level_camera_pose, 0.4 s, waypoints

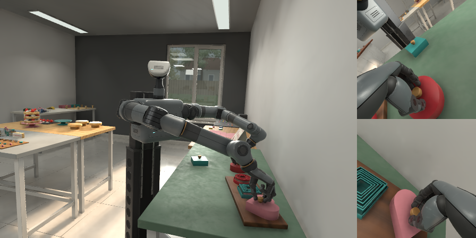R 350 405 795, 0 100 0, 99 0 -13, 16, tips 17 29 123, 25 61 125, 6 62 124, -14 43 56. L 409 426 1294, 1 100 -1, 99 -1 -11, 31, tips 17 -23 123, 26 -70 125, 6 -71 125, -13 -40 66. Base. Camera 481, 1 13 99, 100 -5 0
R588601449500600500599500487016t500500500i500500500m500500500r500500500 L602606574501600499599499489031t500500500i500500500m500500500r500500500 B500500500

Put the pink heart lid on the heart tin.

R588600449500600500599500487021t500497500i500503500m500503500 L602607573501600499599499489017t500493500i500508500m500509500
